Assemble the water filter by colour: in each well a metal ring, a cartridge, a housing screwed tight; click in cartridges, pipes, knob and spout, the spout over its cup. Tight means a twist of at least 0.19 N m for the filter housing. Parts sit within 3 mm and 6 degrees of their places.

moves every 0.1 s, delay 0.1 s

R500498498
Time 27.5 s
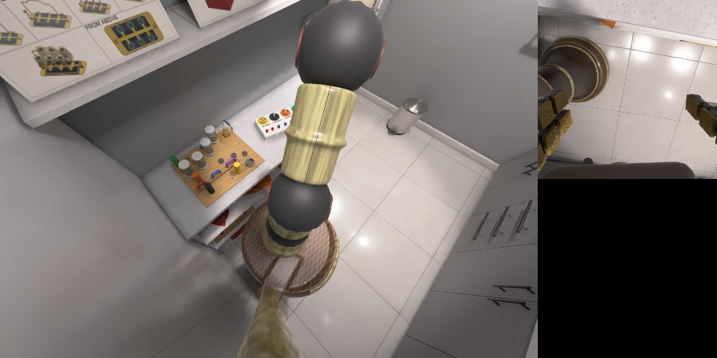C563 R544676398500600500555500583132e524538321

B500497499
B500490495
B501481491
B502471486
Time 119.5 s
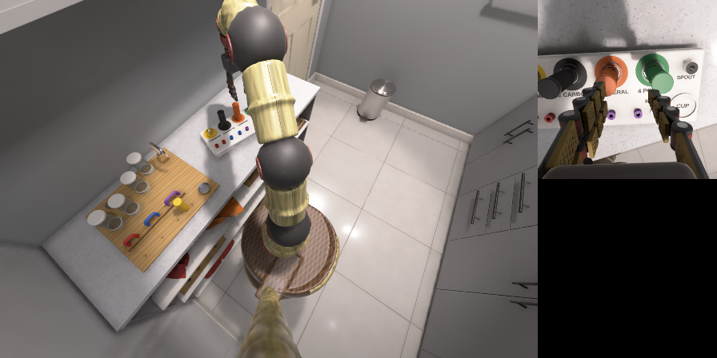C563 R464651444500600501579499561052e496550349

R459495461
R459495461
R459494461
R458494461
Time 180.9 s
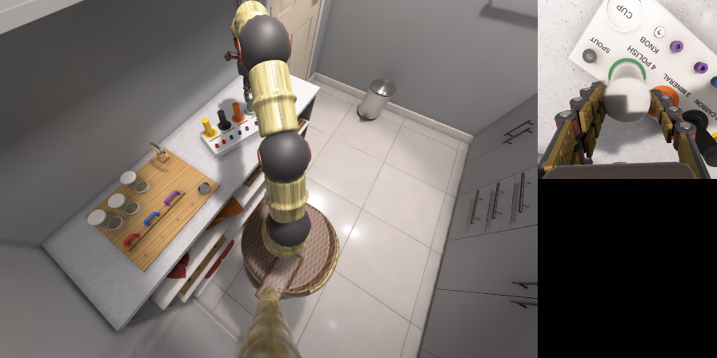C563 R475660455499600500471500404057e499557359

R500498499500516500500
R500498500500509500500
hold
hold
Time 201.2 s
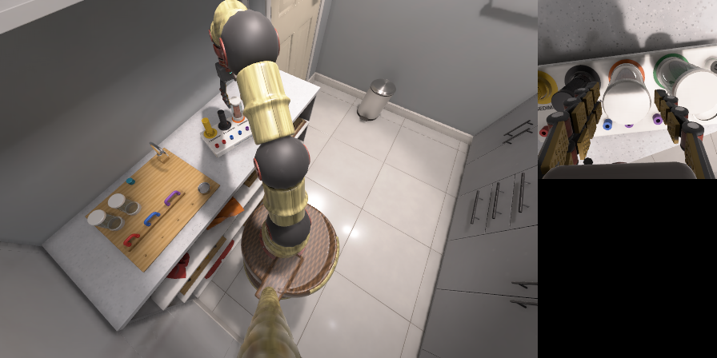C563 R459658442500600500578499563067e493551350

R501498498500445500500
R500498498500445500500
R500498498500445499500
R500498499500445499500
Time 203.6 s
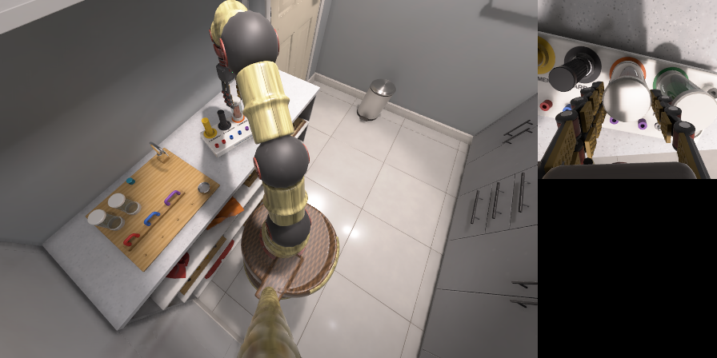C563 R459659442500600499568501574056e492552351

R499500501502556499500
R500500502502556499500
R500499502502556499500
R500499502502556498500
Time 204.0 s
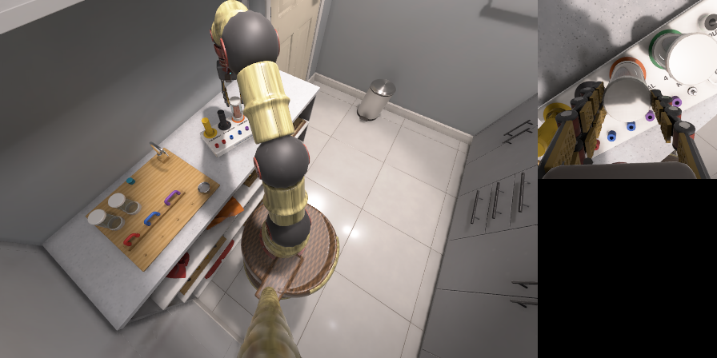C563 R459659443499600499600501504056e492552352

R500499502502555498500
R500499502501555498500
R501499502501556498500
R501499502501556498500
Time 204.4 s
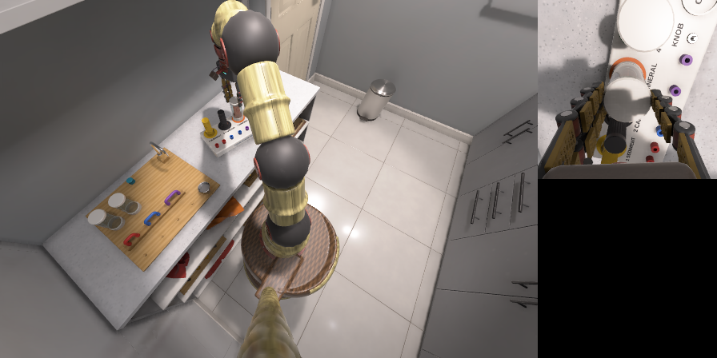C563 R458659443499600500573501432056e493552351

R501499502500556499500
R501499501500556499500
R501499501500556499500
R501499501500556500500
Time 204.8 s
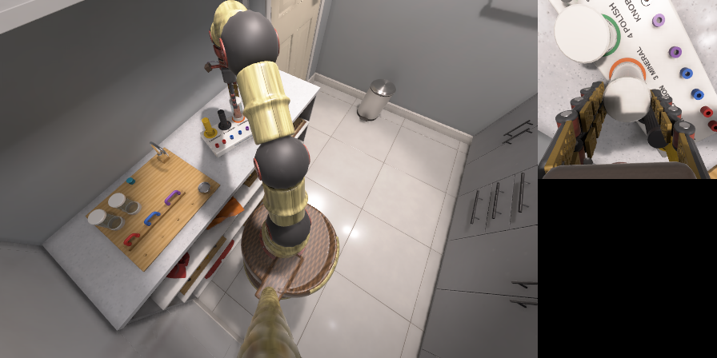C563 R459659443500600501503501400056e493552351

R502498501500556500500
R502498500501556500500
R502498500501547500511
R501498500501532500500
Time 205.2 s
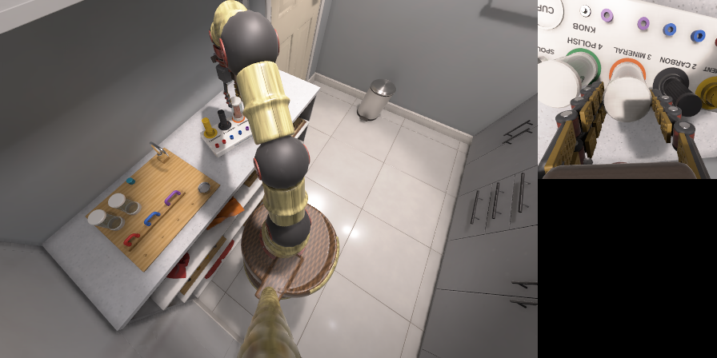C563 R459659442501600500432500427056e493552350

R501498500501517500500
hold
hold
hold
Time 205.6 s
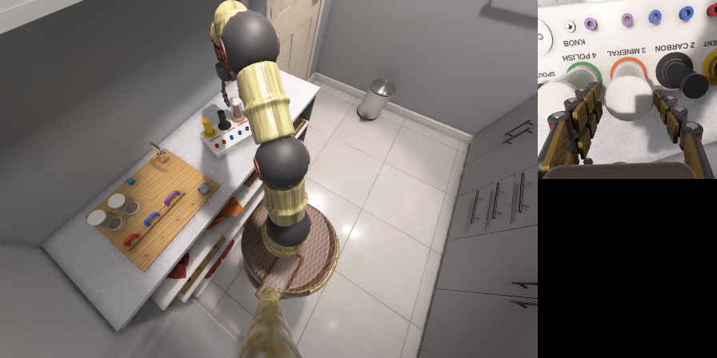C563 R459659443500600500418501443067e493552350

hold
hold
hold
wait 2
R500498497
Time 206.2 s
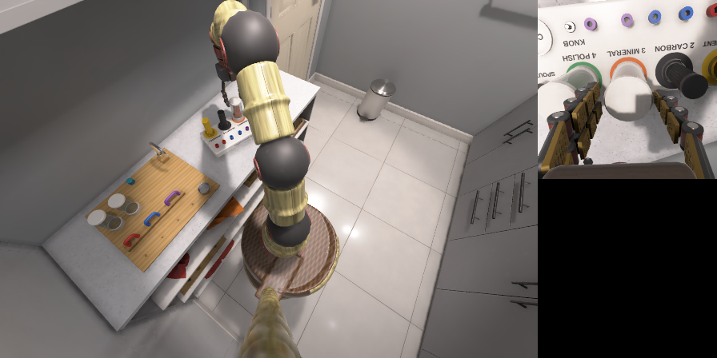C563 R459659442501600501418501443067e493552350

hold
R500498497
hold
hold
hold
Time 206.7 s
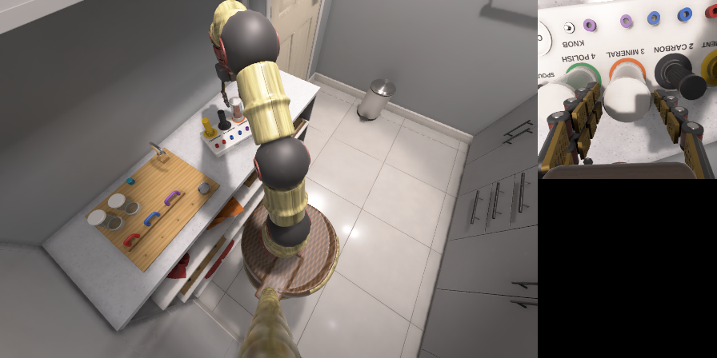C563 R459659442501600501418501443067e493551349

R500498498500493500500
R500498498500482500500
R500498498500466500500
R501498499499453500500
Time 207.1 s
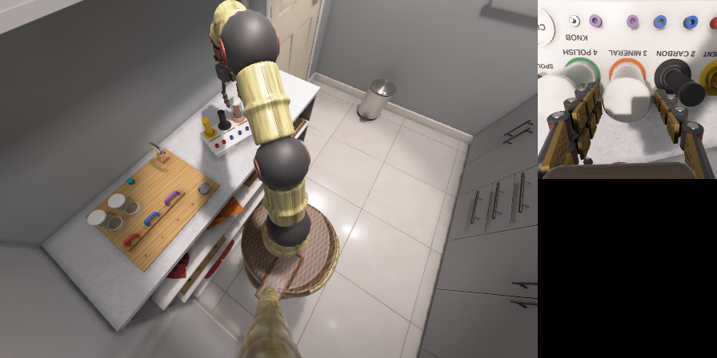C563 R459659442500600501429501430067e493551349

R501498499499447500500
R501498499500445500500
R500498498500445500500
R500498498500445500500
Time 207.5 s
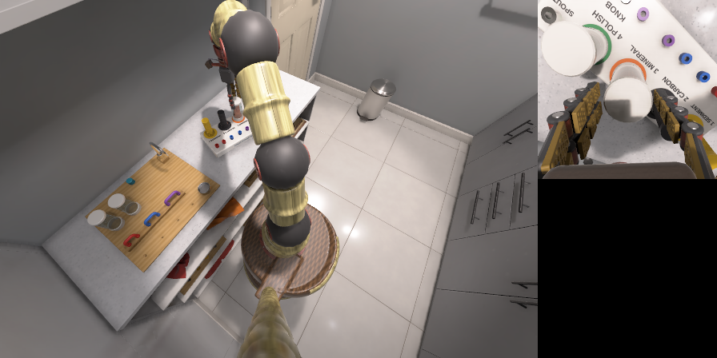C563 R459659442500600500497500400067e493552349

R500498498500444500500
R501498499500444500500
R501498499500445500500
R501498499500445500500
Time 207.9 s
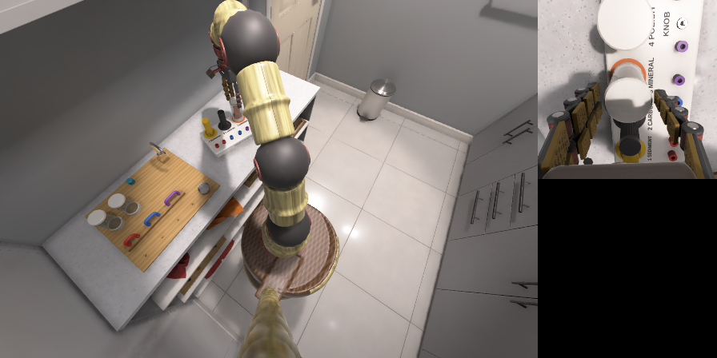C563 R459659442500600501569500428067e493551349

R500498498500445499500
R500498498500445499500
R500499498499445500500
R501499499499444500500
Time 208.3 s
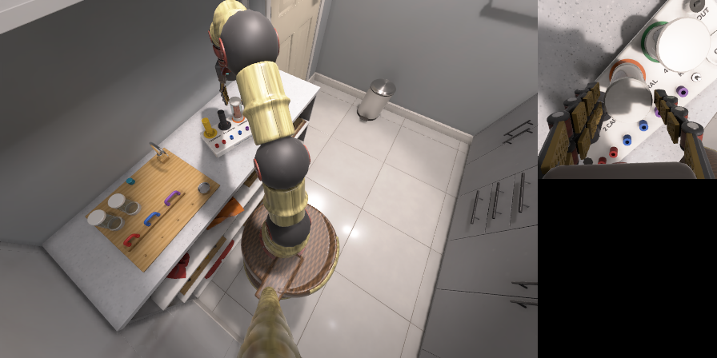C563 R459659442501600501600499499067e493551349

R501498499500444500500
R500497499500445500500
R500498498500445500500
R500499498500445500500
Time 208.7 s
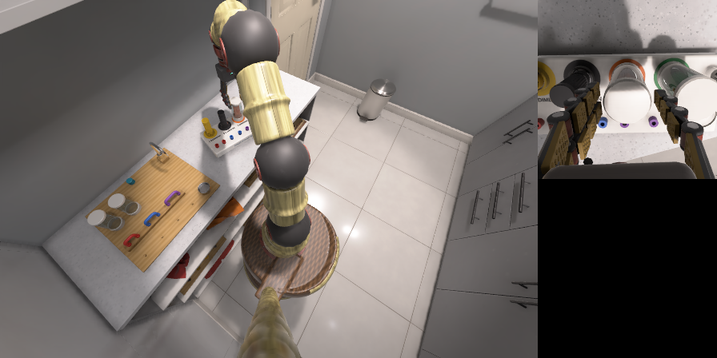C563 R459659442500600500571500571067e493551350

R500498498500445500500
R500498499500445500500
R500498499500445499500
R501498498500445499500
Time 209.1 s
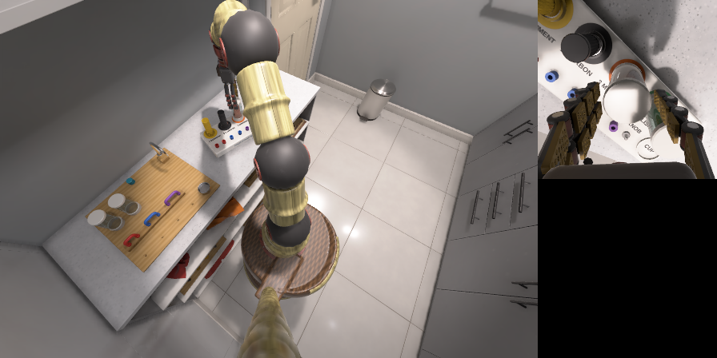C563 R459659442500600500499500600067e493551350

R500498498500444500500
R501498498500447500485
R501498499500463500500
R500498499500481500500
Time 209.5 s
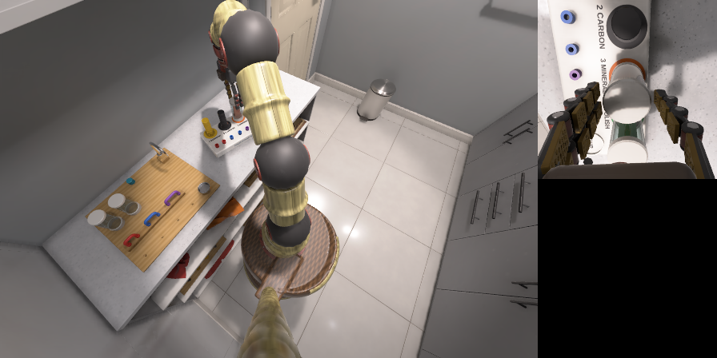C563 R459659442501600501430500572067e493551349

R500498499500493500500
hold
hold
R500498499500501500500
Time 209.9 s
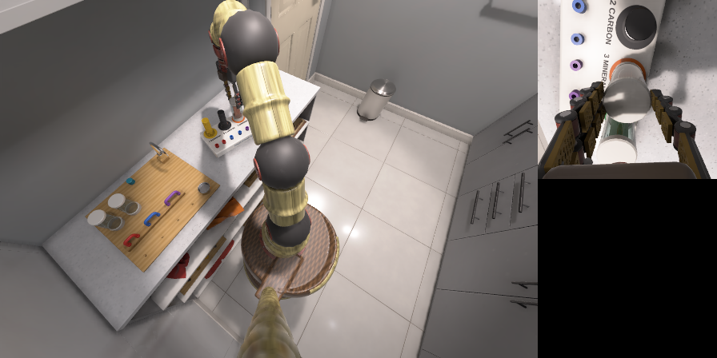C563 R459659442501600500423500564056e493551350

R500499499500508500500
R500500499500517500493
R500501499500533500504
R500501499501547500500
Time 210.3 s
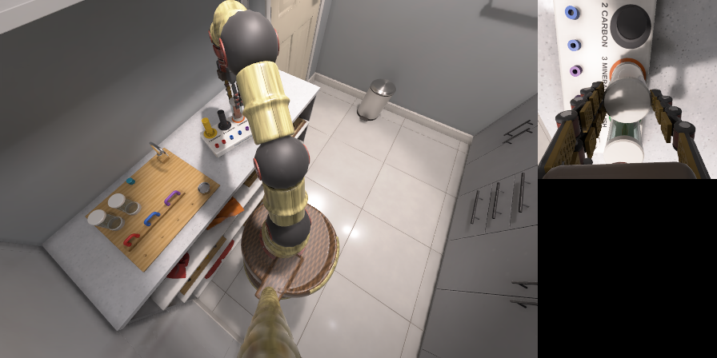C563 R459659442501600500435500576056e492552350

R500501499501554500500
R500500499501555500500
R500500499501556500500
R500500499501556500500
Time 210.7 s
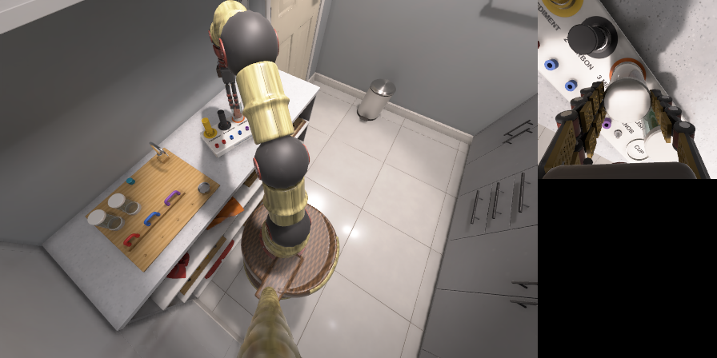C563 R459659442501600500504500600056e492552350

R500500499502556500500
R500500499502556500500
R500500499502556500500
R500500499502555499500
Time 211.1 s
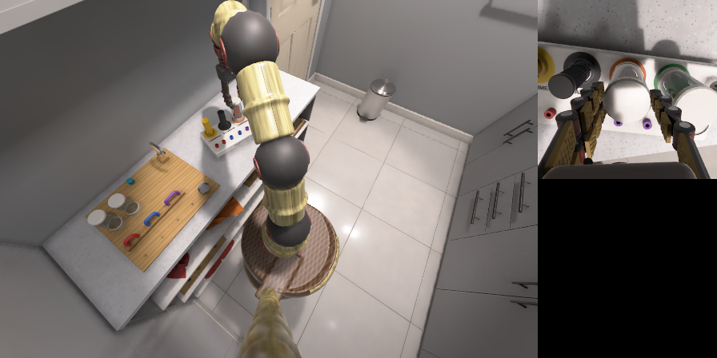C563 R459659442500600499574500567056e492552351

R500500499502555499500
R500500499502556499500
R500500499502556499500
R500499499501556499500
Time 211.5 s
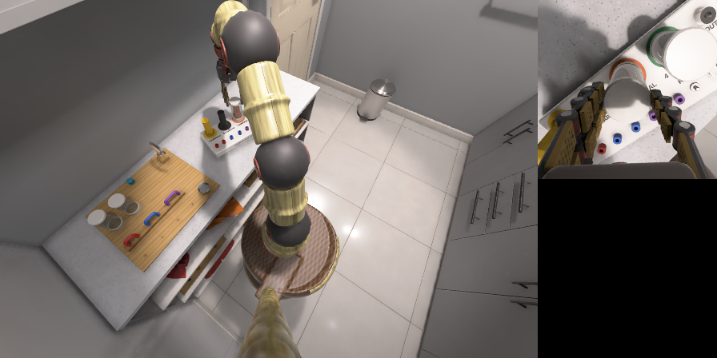C563 R459659442499600500600501494056e493552350

R500499499501556499500
R500499499500556499500
R500499499500555499500
R500499499500555499500
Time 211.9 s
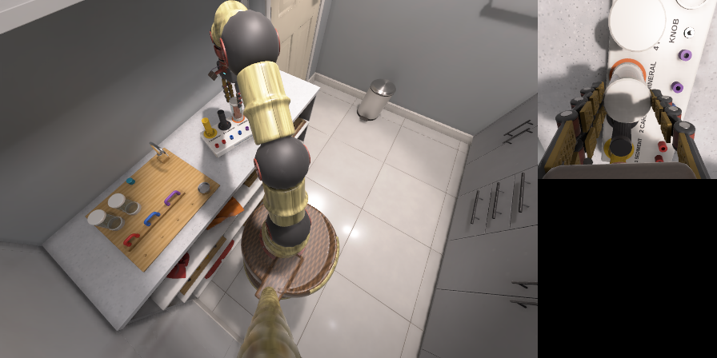C563 R459659442500600501566501425056e493552350

R500499499500556499500
R500499499500556499500
R500499499500556499500
R500499499500555500500
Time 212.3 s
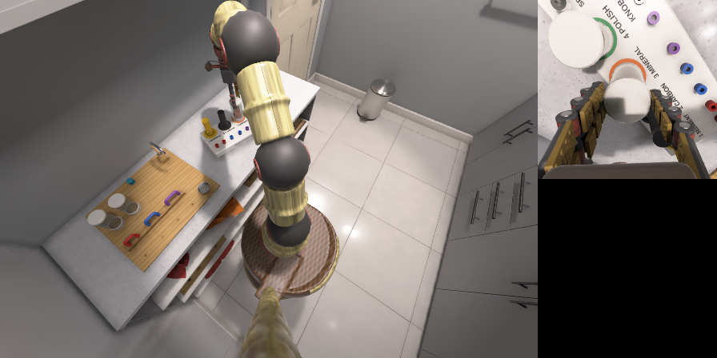C563 R459659442500600501494501400056e493552350

R500499499500555500500
R500499499500553500511
R500498499500540500500
R500498499501524500500
